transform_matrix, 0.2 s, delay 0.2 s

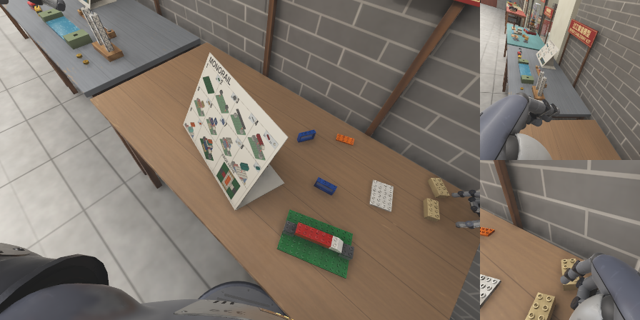R 504 -538 66, 11 63 -77, 99 -16 0, 55, tips 15 -1 125, 15 95 126, 7 43 74, -10 40 66, -21 39 59. L 420 368 560, 73 -39 -56, -52 -85 -8, 96, tips 15 12 123, 21 -106 124, 4 -106 125, -13 -107 122, -28 -104 102. Base. Head 13 55. Camera 120 15 680, 55 12 -82, 22 -98 0
right matrix: 0.124 0.986 0.108 0.504 0.756 -0.164 0.633 -0.538 0.642 0.003 -0.767 0.066; gripper: 0.055; thumb: 0.015 -0.001 0.125; index: 0.015 0.095 0.126; middle: 0.007 0.043 0.074; ring: -0.010 0.040 0.066; little: -0.021 0.039 0.059
left matrix: 0.441 -0.517 0.733 0.420 -0.349 -0.852 -0.391 0.368 0.827 -0.083 -0.556 0.560; gripper: 0.096; thumb: 0.015 0.012 0.123; index: 0.021 -0.106 0.124; middle: 0.004 -0.106 0.125; ring: -0.013 -0.107 0.122; little: -0.028 -0.104 0.102
base: 0.000 0.000 0.000
head: 0.221 0.966

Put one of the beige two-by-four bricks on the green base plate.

right matrix: 0.125 0.986 0.107 0.516 0.756 -0.164 0.633 -0.510 0.642 0.002 -0.766 0.045; gripper: 0.048; thumb: 0.015 0.007 0.125; index: 0.015 0.087 0.126; middle: 0.007 0.044 0.073; ring: -0.010 0.040 0.065; little: -0.021 0.040 0.059
left matrix: 0.441 -0.517 0.733 0.420 -0.348 -0.852 -0.391 0.368 0.827 -0.083 -0.556 0.560
